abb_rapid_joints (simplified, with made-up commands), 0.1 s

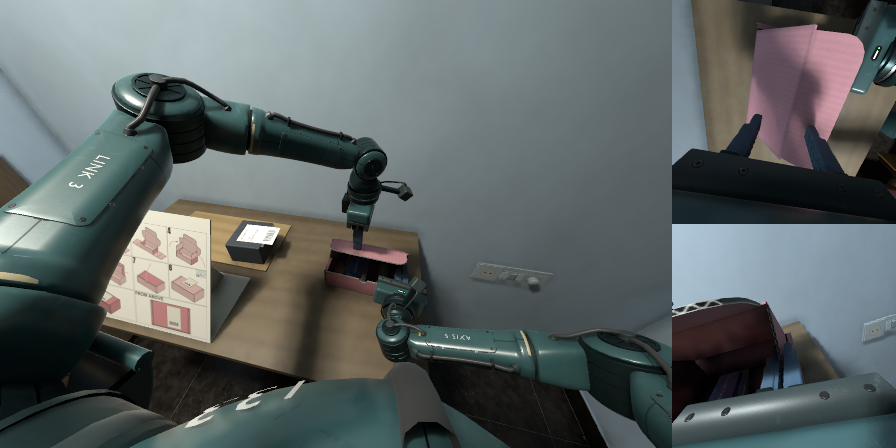R joints 58 18 -108 96 -26 -89 114, 520 -43 85, 98 -4 -17, -5 -100 -5, 3. L joints 106 19 -117 85 105 -68 -30, 517 76 182, 7 -1 -100, -100 1 -7, 60. Torso joints 497. Base. Camera 109 23 569, 73 21 -65, 28 -96 0
T_ROB_R: MoveAbsJ [57.6,18.4,-108.2,96.3,-26.2,-88.7,114.4], v10, fine, tool0;
T_ROB_R: g_MoveTo 2.6;
T_ROB_L: MoveAbsJ [106.3,18.8,-117.1,84.6,104.7,-68.3,-30.4], v10, fine, tool0;
T_ROB_L: g_MoveTo 60.4;
Set_torso [497.3];
Set_base [0.0,0.0,0.0];

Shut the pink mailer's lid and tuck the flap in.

T_ROB_R: MoveAbsJ [57.9,18.5,-107.7,96.8,-25.3,-88.8,113.9], v20, fine, tool0;
T_ROB_R: g_MoveTo 0.0;
T_ROB_L: MoveAbsJ [104.0,18.4,-118.7,84.5,102.5,-65.5,-29.5], v200, fine, tool0;
T_ROB_L: g_MoveTo 59.6;
Set_torso [496.4];
Set_base [0.0,0.1,0.0];
